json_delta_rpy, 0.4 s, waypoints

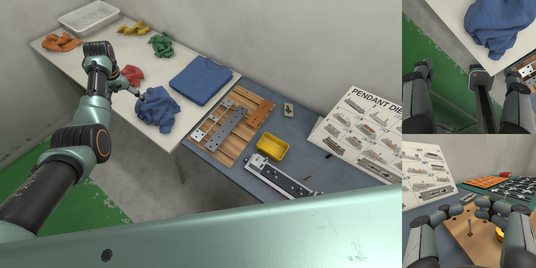R 87 -608 96, 4 -100 -4, -100 -4 1, 17, tips 0 -17 129, 12 16 130, -12 16 130. L 657 237 218, 0 0 -100, 0 -100 0, 126, tips 0 75 145, 12 -74 147, -12 -74 147. Base. Camera 119 -10 807, 50 -7 -87, -14 -99 0

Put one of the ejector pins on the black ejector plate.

{"right": {"position": {"x": -0.7, "y": 0.0, "z": -41.5}, "rotation": {"roll": -0.1, "pitch": -0.2, "yaw": -0.3}, "thumb": {"thumb_x": 0.0, "thumb_y": 0.6, "thumb_z": 0.2}, "index": {"index_x": 0.0, "index_y": 0.4, "index_z": 0.3}, "middle": {"middle_x": 0.0, "middle_y": 0.4, "middle_z": 0.3}}, "left": {"position": {"x": 0.2, "y": 0.0, "z": -0.2}}, "base": {"forward": -0.1, "left": 0.0, "turn_left": 0.0}}
